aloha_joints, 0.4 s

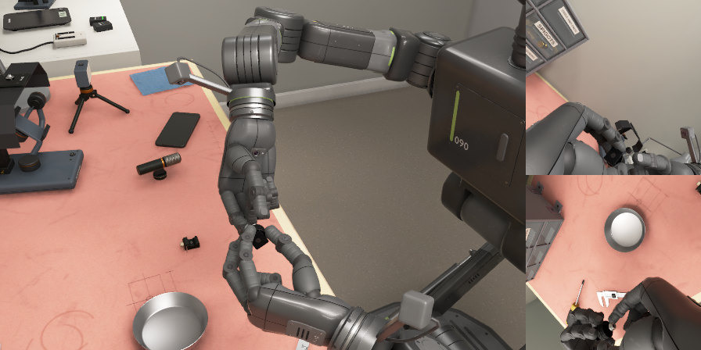R joints 110 19 -83 79 105 -57 149, 587 104 218, 15 98 -16, 26 -19 -95, 13, tips 15 27 124, 15 67 126, 7 43 74, -10 40 66, -21 39 59. L joints 56 42 -32 89 129 -36 35, 593 132 214, -11 -98 19, -99 11 -1, 13, tips 14 -31 124, 24 -56 125, 6 -63 125, -10 -43 56, -22 -42 51. Torso joints 209. Camera 771 526 616, -34 -74 -58, -91 42 0
[0.983, 0.730, -0.559, 1.558, 2.250, -0.625, 0.605, 0.14, 0.014, -0.031, 0.124, 0.024, -0.056, 0.125, 0.006, -0.063, 0.125, -0.010, -0.043, 0.056, -0.022, -0.042, 0.051, 1.919, 0.339, -1.456, 1.371, 1.836, -0.996, 2.604, 0.14, 0.015, 0.027, 0.124, 0.015, 0.067, 0.126, 0.007, 0.043, 0.074, -0.010, 0.040, 0.066, -0.021, 0.039, 0.059, 0.209]

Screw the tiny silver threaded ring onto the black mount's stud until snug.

[0.984, 0.730, -0.560, 1.557, 2.249, -0.625, 0.605, 0.00, 0.016, -0.048, 0.118, 0.023, -0.051, 0.123, 0.006, -0.051, 0.120, -0.010, -0.043, 0.056, -0.022, -0.042, 0.051, 1.855, 0.370, -1.418, 1.393, 1.874, -0.936, 2.638, 0.20, 0.015, 0.024, 0.124, 0.015, 0.071, 0.125, 0.007, 0.043, 0.074, -0.010, 0.040, 0.065, -0.021, 0.039, 0.059, 0.209]
